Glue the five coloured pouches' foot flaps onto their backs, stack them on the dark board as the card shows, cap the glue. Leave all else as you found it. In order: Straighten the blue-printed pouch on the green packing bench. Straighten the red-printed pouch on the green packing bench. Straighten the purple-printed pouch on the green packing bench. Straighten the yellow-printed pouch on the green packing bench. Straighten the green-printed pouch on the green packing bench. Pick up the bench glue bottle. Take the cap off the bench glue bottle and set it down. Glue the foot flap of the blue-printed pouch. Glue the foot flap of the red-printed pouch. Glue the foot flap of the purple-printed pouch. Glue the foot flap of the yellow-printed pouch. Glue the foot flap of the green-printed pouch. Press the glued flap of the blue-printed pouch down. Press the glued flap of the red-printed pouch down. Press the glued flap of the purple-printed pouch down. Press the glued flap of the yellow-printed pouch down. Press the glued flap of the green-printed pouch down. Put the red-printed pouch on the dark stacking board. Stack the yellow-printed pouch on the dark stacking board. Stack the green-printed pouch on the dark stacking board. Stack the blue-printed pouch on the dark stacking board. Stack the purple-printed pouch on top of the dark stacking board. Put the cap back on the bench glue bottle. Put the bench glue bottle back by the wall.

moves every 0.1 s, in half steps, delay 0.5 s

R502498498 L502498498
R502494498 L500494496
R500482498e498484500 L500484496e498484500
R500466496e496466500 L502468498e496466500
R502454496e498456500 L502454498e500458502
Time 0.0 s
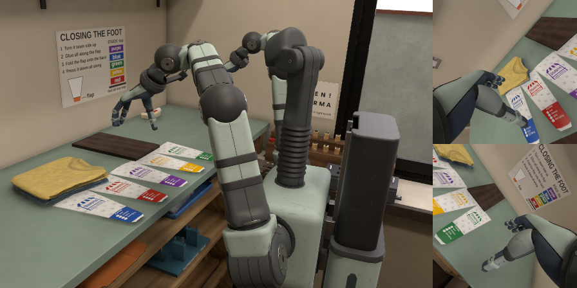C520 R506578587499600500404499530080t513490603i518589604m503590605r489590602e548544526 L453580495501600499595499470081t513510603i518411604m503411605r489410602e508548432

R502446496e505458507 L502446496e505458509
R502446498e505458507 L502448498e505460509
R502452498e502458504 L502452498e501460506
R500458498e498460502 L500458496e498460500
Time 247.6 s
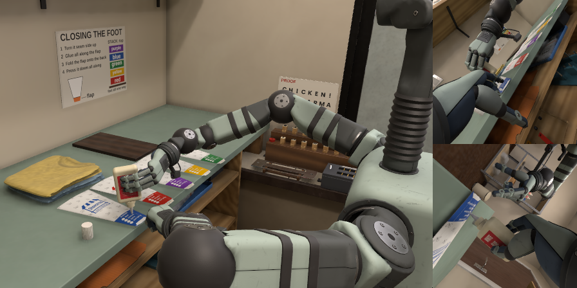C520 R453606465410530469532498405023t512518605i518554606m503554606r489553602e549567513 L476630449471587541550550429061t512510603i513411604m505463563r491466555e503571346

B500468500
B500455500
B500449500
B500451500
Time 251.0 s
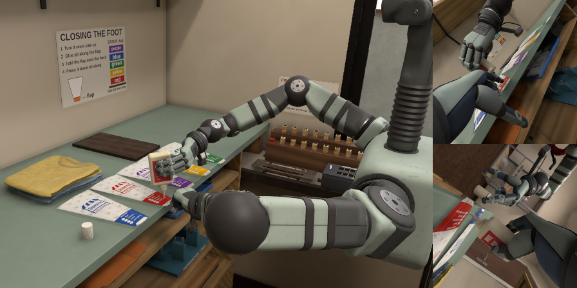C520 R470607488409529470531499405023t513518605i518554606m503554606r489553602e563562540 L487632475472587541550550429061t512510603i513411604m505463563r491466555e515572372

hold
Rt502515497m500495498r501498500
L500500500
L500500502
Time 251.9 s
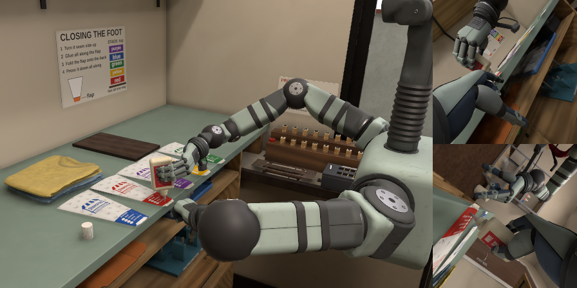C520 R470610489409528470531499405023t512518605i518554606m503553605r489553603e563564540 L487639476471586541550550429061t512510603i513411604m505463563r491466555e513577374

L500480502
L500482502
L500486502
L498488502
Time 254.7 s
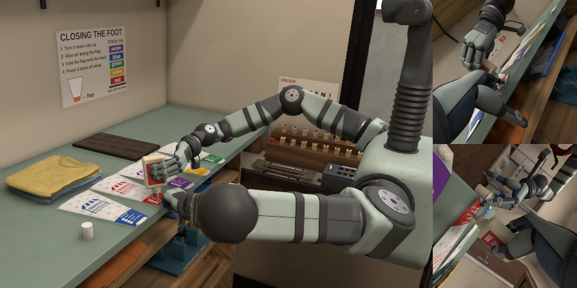C520 R465610491409528469532499405023t513518605i518554606m503553605r490553603e560569540 L480635480471586541550550429059t512510603i513415605m505463563r491466555e512573378

L527482517i500499500
Ri499493498r500497499 L515496515
L497508512
L491512507
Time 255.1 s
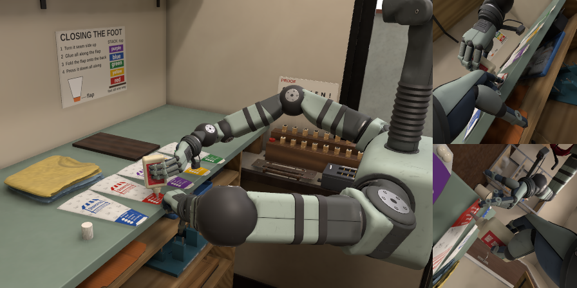C520 R465610491409528469531499405023t513518605i518554606m503553605r490553603e560569540 L480635480470586541549551429061t512510603i513411604m505463563r491466555e512574378

L493508505
L498510502
L500514500
L502512500
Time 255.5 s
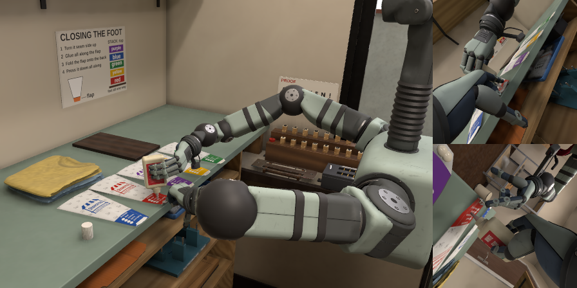C520 R465610491409528469531499405023t513518605i518554606m503553605r490553603e560569540 L483632482471586541550550429061t512510603i513411604m505463563r491466555e511572380

L502504500
L502492498i500502501
L500482498i500503501
L499488494i500503501
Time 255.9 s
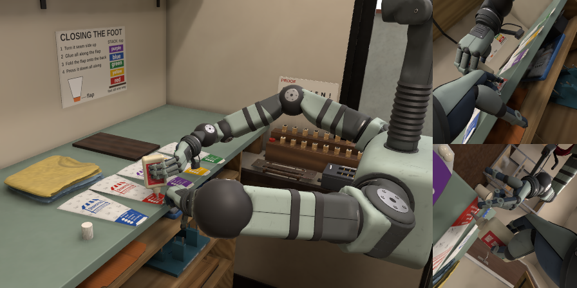C520 R465610491409528469531499405023t513518605i517554605m503553605r489552602e560569540 L481635483471587541550550429061t512510603i513411604m505463563r491466555e510573382

L499500490i500501500
L499510492
L500514498i500499500
hold
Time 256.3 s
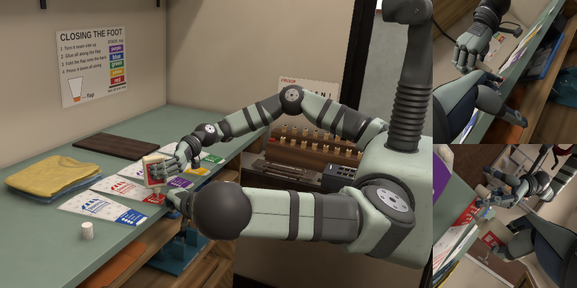C520 R465610491409528469531499405023t513518605i517554605m503553605r489552602e560569540 L481635483471586541550550429062t512510603i513409603m505463563r491466555e510573382

L500502500
L502490500i500503501
L503476494
L502476478
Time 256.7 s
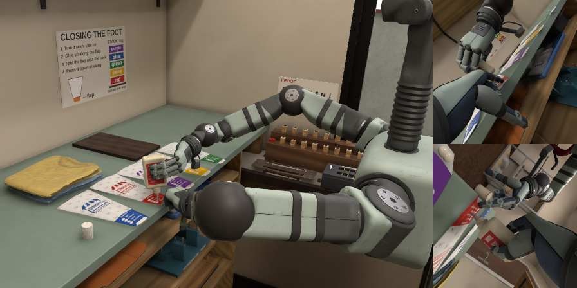C520 R465610491409528469531499405023t513518605i517554605m503553605r489552602e560569540 L481635482471586541550550429061t512510603i513411604m505463563r491466555e511573380

L497484464
L493498471i500499500
L487510491
L488512503
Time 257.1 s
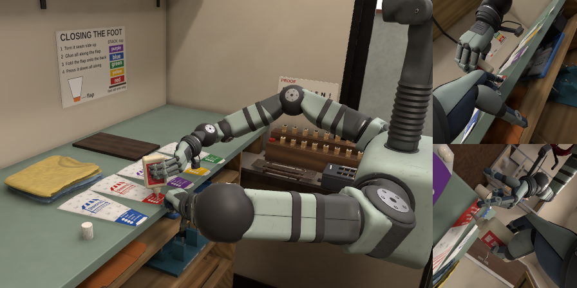C520 R465610491409528469531499405023t513518605i517554605m503553605r489552602e560569540 L481635482471586541549550429061t512510603i513410603m505463563r491466555e511573380

L491508505
L498510504
L502514502
L502510500
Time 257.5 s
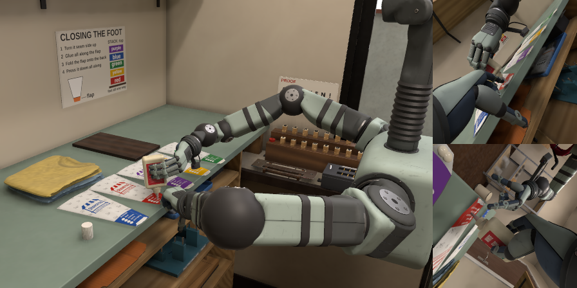C520 R465610491409528469531499405023t512518605i517554605m503553605r489552602e560569540 L480632476471586541550550429061t512510603i513411604m505463563r491466555e514572374

hold
L500504500
Li500502501
hold
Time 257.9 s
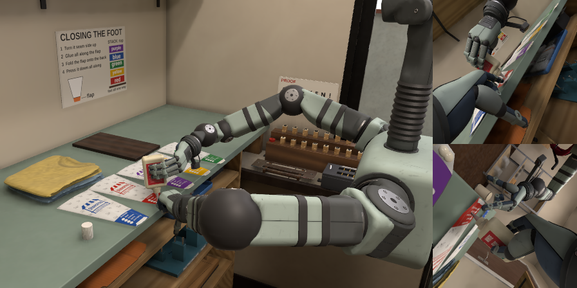C520 R465610491409528469531499405023t512518605i517554605m503553605r489552602e560569540 L478635477471587541550550429061t512510603i513411604m505463563r491466555e513574375

hold
L502500500i500503501
L502492500
L502484502
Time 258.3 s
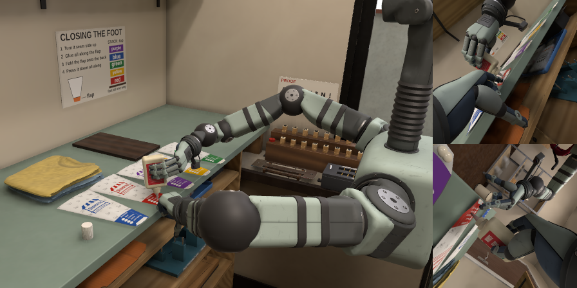C520 R465610491409528469531499405023t512518605i517554605m503553605r489552602e560569540 L478636477470586541549551429061t512510603i513410603m505463563r491466555e513574376

L505488507
L509498511i501500500
Rt500515497i501493499m500496499 L507510509i500499500e493514509
L504514504e496514502
R502500500 Li500499500
hold
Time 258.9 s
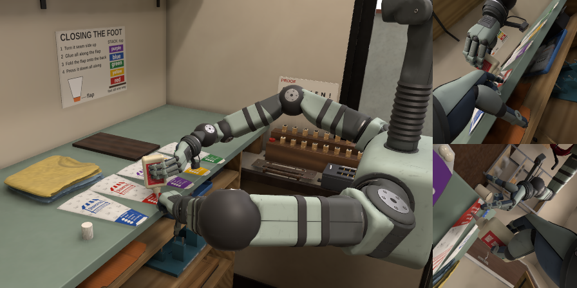C520 R464610491409528469531499405023t512518605i517554605m503553605r489552602e560569540 L477634477471586541550550429060t512510603i513412604m505463563r491466555e513573376

L500492500i500502501
L502484502
L505488507i500502501
L507500511
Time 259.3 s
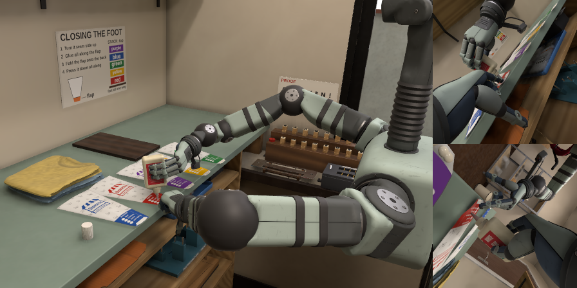C520 R465610491409528469532499405023t512518605i518554606m503553606r489552602e560569540 L479636478471586541550551429061t512510603i513410603m505463563r491466555e512575377

L505510509i500499500
L502512502
L502508500
hold
